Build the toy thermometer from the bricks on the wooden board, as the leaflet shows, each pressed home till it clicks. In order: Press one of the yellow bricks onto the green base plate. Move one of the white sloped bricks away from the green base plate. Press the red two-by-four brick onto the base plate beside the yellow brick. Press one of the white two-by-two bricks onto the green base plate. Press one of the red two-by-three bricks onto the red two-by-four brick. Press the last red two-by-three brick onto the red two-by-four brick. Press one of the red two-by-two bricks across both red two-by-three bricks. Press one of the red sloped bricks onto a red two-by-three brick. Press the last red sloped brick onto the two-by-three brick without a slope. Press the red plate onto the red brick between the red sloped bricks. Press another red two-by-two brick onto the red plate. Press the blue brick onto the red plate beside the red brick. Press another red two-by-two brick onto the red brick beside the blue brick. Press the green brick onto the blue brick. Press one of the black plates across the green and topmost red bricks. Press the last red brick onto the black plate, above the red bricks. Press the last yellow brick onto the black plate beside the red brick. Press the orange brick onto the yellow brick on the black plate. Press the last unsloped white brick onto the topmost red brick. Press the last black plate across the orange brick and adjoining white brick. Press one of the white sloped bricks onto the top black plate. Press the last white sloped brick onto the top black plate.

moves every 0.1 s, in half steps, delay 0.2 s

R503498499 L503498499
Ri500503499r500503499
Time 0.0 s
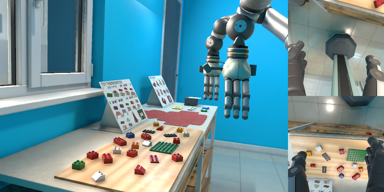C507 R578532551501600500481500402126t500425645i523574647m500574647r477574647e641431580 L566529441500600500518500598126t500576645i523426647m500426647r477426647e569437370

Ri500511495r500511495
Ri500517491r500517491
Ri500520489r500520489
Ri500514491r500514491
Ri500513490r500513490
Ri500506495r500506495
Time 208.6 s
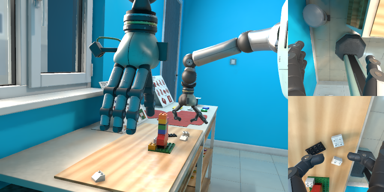C507 R557573583500600501600500491044t500468629i523598633m500530630r477602629e616469548 L498523367500600500535500594126t500576645i523426647m500426647r477426647e519437298

R503516499500486500500i500506494e492516499
hold
R501500498i500504496
Ri500504496
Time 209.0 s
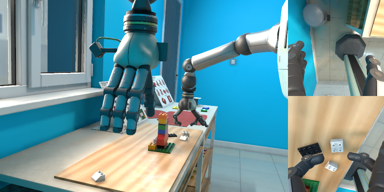C507 R557578583500600500600500507044t500468629i523598633m500530630r477602629e614472548 L498523367500600500535500594126t500576645i523426647m500426647r477426647e519437298

hold
Ri500504496
hold
hold
R501496496
Ri500504496
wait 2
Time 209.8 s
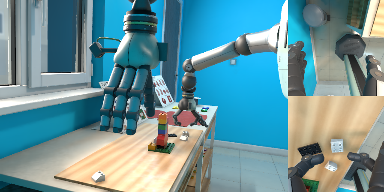C507 R557578583500600500600500507044t500468629i523598633m500530630r477602629e614472548 L498523367500600500535500594126t500576645i523426647m500426647r477426647e519437298

R503518499
R502536501t500504500m500499500
R502540501t500507500i500505496m500495500
R500532500
R503522499t500505500m500495500
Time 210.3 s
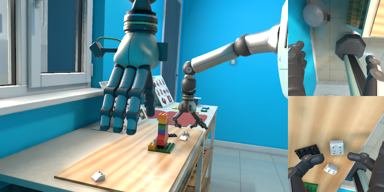C507 R557582583500600500600500507044t500468629i523598633m500530630r477602629e612474548 L498523367500600500535500594126t500576645i523426647m500426647r477426647e519437298

R503512497t500503500m500495500
R501504496t500502500m500495500
Rt500502500
Rt500503499m500495500
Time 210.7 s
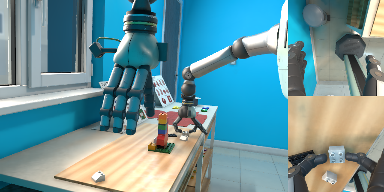C507 R557588583500600500600500507032t500474629i523601630m500524630r477602629e611476547 L498523367500600500535500594126t500576645i523426647m500426647r477426647e519437298

Rt500504499m500500501
Rt500502498m500494497r500499501
Rt500510495i500498502m500482490r500497503
Rt500516490i500495504m500472481r500495504
Rt500517490i500492506m500472481r500494505
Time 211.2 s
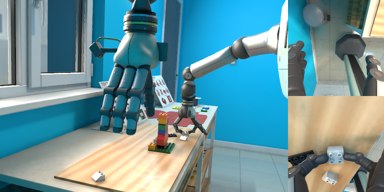C507 R557588583500600500600500507028t500476629i523602630m500521631r477602629e610476547 L498523367500600500535500594126t500576645i523426647m500426647r477426647e519437298

R501494498t500519489i500493506m500470480r500494505
R501488498t500520489i500494505r500494505
R501478498t500520488i500493504r500493505
R501468496m500471481r500493504
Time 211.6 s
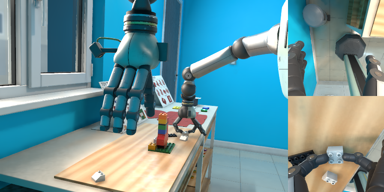C507 R557588583500600500600500507025t500477629i523595636m500520629r477597634e611476547 L498523367500600500535500594126t500576645i523426647m500426647r477426647e519437298

R496456486500502500500t500521486i500497502r500493504
R485444474500506500500r500493504
R471432453500510500500r500493504
R462426437500514500500r500493504
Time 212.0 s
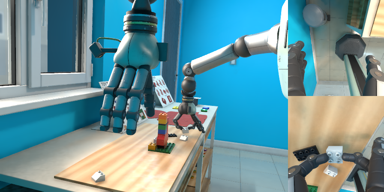C507 R557581582500600500600500507025t500476630i523585642m500519629r477588639e613474548 L498523367500600500535500594126t500576645i523426647m500426647r477426647e519437298

R455426426500516500500r500493503
R452432421499516497500
R451436419499514497500e468472496
R451438419498514499500e466460493
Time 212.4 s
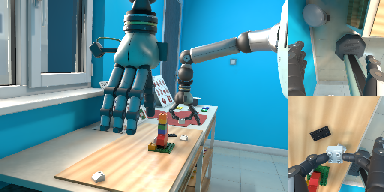C507 R550568572499600500600501498025t500476630i523587642m500519630r477582643e615469548 L498523367500600500535500594126t500576645i523426647m500426647r477426647e519437298

R451442419500516500500e459462491
R448444415500516500500e450454486
R449454413498516499500e443450481
R449462418498514499500e442456479
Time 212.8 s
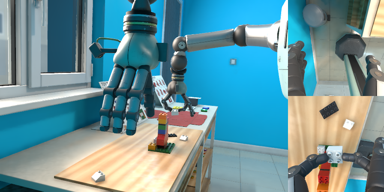C507 R537553553500600501599500485025t500476630i523587642m500519630r477578645e608462547 L498523367500600500535500594126t500576645i523426647m500426647r477426647e519437298

R460486436498510499500e451476482
R474506458500508500500e464496488
R490508478
R498502493
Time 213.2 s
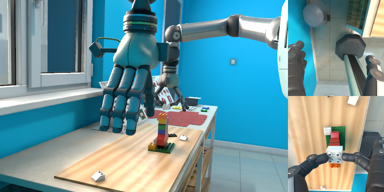C507 R527546536500600500597500475025t500476630i523587641m500519630r477578645e597453543 L498523367500600500535500594126t500576645i523426647m500426647r477426647e519437298

hold
hold
R504500499501500509500
R506502500503500516500
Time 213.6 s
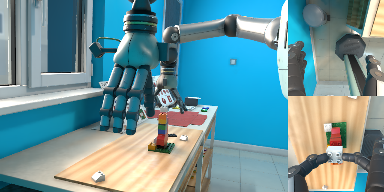C507 R525547533500600500596500473025t500476630i523587641m500519630r477578645e595453542 L498523367500600500535500594126t500576645i523426647m500426647r477426647e519438298

R508502503504500518500t500521485i500502499m500472482
R506504502505500516500
R504512499505500510500
R501520498
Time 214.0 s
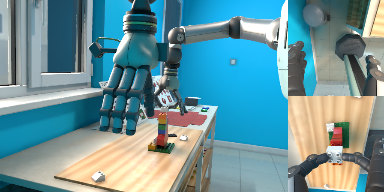C507 R526548533491600502596509473025t500476630i523587641m500519630r477578645e602455544 L498523367500600500535500594126t500576645i523426647m500426647r477426647e519438298

R499522497
R499520496
R499510496
R499502497
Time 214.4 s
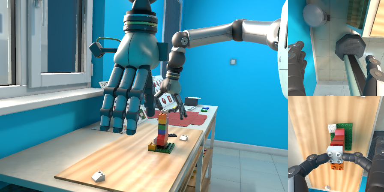C507 R525552534487599505595514474025t500477630i523589640m500519630r477578645e604458545 L498523367500600500535500594126t500576645i523426647m500426647r477426647e519438298

R501502496
R504502495
R506502496
R506502496
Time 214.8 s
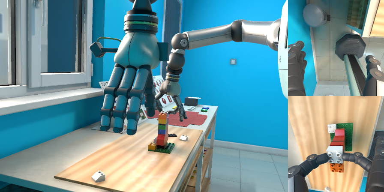C507 R525553533487599505595514474025t500477630i523589640m500519630r477578645e603458545 L498523367500600500535500594126t500576645i523426647m500426647r477426647e519438298

R506504496
R503506497
R503514499
R503524499
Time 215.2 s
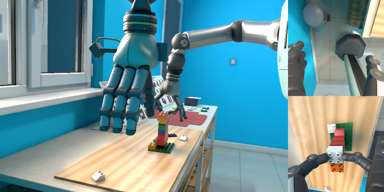C507 R526553533486599505595514473025t500477630i523589640m500519630r477578645e604458545 L498523367500600500535500594126t500576645i523426647m500426647r477426647e519438298

R503524499m500472484
Rt500521487m500471482
hold
R504522499499500497500
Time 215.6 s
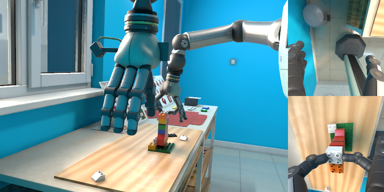C507 R525553533485599505595515473025t500476629i523589640m500518628r477578645e604459545 L498523367500600500535500594126t500576645i523426647m500426647r477426647e519438298

hold
R505518497
R505508497
R505498497
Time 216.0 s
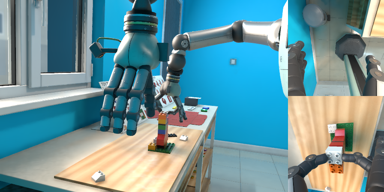C507 R525554533485599505595515473025t500475629i523589640m500518627r477578645e604459545 L498523367500600500535500594126t500576645i523426647m500426647r477426647e519438298

R501496496
R497498495
R500498494
R506500494
